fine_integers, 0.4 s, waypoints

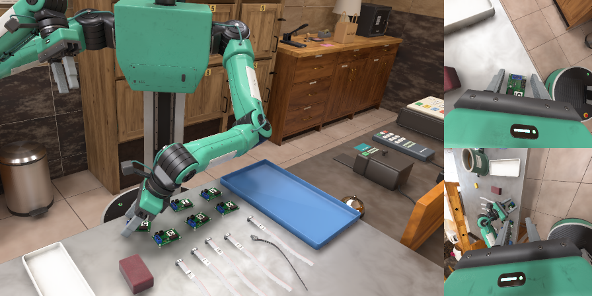R 551 -211 304, 45 27 -85, -50 -71 -49, 34. L 705 -58 17, -2 -55 -84, -100 2 1, 58. Camera 1416 43 608, -88 13 -46, 10 99 9
55053,-21101,30356,-25262,8800,-4918,3401,70499,-5809,1670,18700,-19055,5447,5813

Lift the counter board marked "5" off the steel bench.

55089,-21123,30373,-25164,8990,-4850,3401,70489,-5863,1606,18626,-19132,5491,2259
